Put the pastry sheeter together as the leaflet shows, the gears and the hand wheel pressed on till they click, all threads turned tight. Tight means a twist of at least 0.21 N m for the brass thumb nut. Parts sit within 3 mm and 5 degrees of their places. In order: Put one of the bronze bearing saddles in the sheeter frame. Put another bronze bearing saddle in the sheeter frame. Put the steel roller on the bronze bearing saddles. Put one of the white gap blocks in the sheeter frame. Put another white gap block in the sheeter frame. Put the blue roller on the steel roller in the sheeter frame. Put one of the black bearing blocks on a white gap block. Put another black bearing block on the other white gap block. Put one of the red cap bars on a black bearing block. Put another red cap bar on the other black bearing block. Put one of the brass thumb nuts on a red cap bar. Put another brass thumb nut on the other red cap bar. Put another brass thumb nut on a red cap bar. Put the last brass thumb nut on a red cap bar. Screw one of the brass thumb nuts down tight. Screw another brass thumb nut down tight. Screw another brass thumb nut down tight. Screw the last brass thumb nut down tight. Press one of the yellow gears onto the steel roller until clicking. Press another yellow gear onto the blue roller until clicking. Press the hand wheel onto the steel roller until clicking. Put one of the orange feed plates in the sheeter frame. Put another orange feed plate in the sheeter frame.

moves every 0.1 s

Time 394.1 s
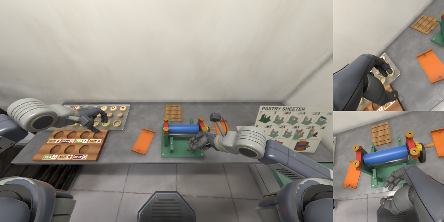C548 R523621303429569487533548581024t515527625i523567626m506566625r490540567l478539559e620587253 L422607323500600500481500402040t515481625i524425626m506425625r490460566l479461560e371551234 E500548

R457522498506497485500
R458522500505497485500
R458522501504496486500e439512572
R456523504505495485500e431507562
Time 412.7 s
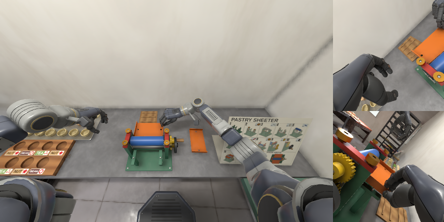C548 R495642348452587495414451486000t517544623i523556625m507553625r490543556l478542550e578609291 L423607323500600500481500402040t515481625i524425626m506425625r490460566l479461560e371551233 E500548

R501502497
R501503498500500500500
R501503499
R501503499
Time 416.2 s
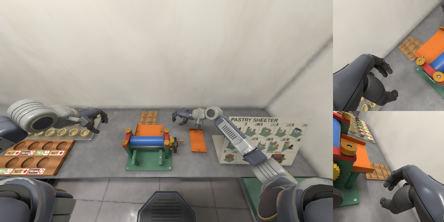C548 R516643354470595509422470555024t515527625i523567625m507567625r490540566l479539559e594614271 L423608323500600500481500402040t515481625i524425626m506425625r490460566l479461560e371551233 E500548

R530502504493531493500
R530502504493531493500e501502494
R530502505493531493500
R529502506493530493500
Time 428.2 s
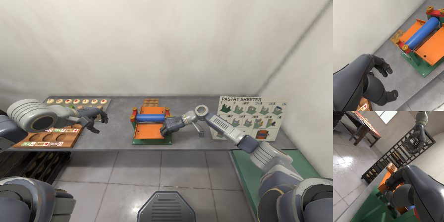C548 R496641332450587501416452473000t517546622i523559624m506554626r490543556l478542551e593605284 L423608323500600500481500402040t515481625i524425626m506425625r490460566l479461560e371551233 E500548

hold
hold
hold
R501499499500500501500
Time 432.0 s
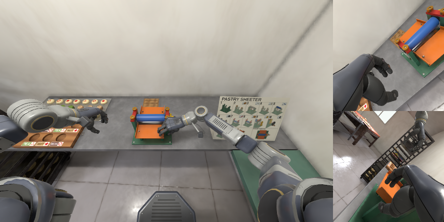C548 R496644334449586501417451474046t515516625i523577625m506577625r490540566l479539559e592606284 L423608323500600500481500402040t515481625i524425626m506425625r490460566l479461560e371551233 E500548

R508473487
R512469486e516490493
R515467484e518487492
R515468484e517488492
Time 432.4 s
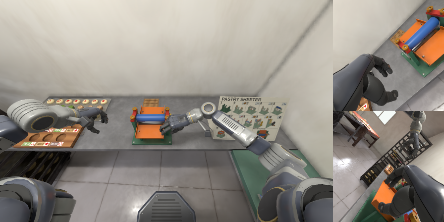C548 R501630327449586501417451474046t515516625i524577625m506577625r490540566l479539559e599602280 L423608323500600500481500402040t515481625i524425626m506425625r490460566l479461560e371551233 E500548

R513471486e514490493
R511476489e511491494
R508482491
R504490495
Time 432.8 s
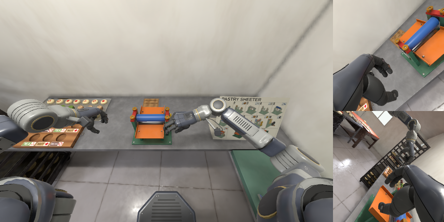C548 R505620323449586501417451474046t515516625i524577625m506577625r490540566l479539559e604598277 L422608323500600500481500402040t515481625i524425626m506425625r490460566l479461560e371551233 E500548

R502497498
hold
hold
hold
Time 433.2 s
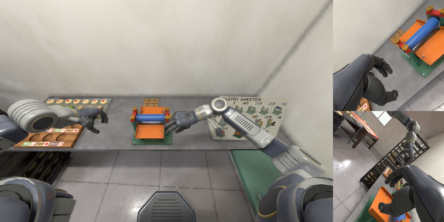C548 R506618322449586501417451474046t515516625i524577625m506577625r490540566l479539559e605598277 L423608323500600500481500402040t515481625i524425626m506425625r490460566l479461560e371551233 E500548

hold
hold
hold
hold
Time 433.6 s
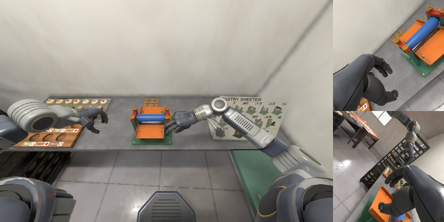C548 R506618322449586501417451474046t515516625i524577625m506577625r490540566l479539559e605598277 L423608323500600500481500402040t515481625i524425626m506425625r490460566l479461560e371551233 E500548

hold
hold
hold
hold
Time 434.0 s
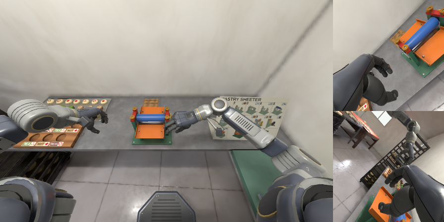C548 R506618322449586501417451474046t515516625i524577625m506577625r490540566l479539559e605598277 L423608323500600500481500402040t515481625i524425626m506425625r490460566l479461560e371551233 E500548

done
